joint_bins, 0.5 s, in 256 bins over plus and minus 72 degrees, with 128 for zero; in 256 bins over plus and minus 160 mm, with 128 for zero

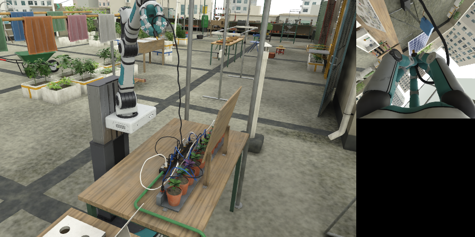R joints 37 9 42 -11 75 25, 497 -392 880, 51 -63 -58, 17 -59 79, 7, tips 0 -7 138, 9 -2 144, 8 9 144, -12 8 142, -10 -5 146. Torso joints 754. Base. Camera 1026 -1334 983, -37 84 -40, 91 42 3

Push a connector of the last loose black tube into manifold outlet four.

134 128 128 135 128 178 50 128 128 128 128 128 128 128 128 128 128 128 128 128 128 128 128 128 128 128
